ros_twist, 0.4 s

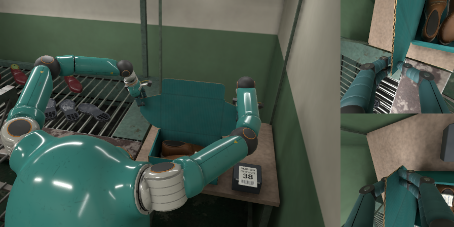R 712 -329 1008, 43 2 -90, -90 -8 -43, 0, tips 0 -8 144, 12 8 145, -12 10 146. L 622 128 1024, 41 -13 -90, -87 -36 -34, 0, tips 0 6 143, 12 -8 145, -12 -9 146. Base. Camera -460 -444 1756, 78 31 -55, 38 -93 1

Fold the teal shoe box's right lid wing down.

right_twist: {linear: {x: -0.070, y: 0.008, z: 0.001}, angular: {x: 0.17, y: 0.19, z: -0.84}}
right_gripper: {position: 0.000}
right_thumb: {thumb_x: 0.000, thumb_y: 0.000, thumb_z: 0.000}
right_index: {index_x: 0.000, index_y: 0.000, index_z: 0.000}
right_middle: {middle_x: 0.000, middle_y: -0.003, middle_z: -0.002}
left_twist: {linear: {x: -0.060, y: -0.035, z: 0.001}, angular: {x: -0.04, y: 0.17, z: 0.79}}
left_gripper: {position: 0.000}
left_thumb: {thumb_x: 0.000, thumb_y: 0.000, thumb_z: 0.000}
left_index: {index_x: 0.000, index_y: -0.003, index_z: 0.002}
left_middle: {middle_x: 0.000, middle_y: 0.000, middle_z: 0.000}
cmd_vel: {linear: {x: 0.000, y: 0.000}, angular: {z: 0.000}}
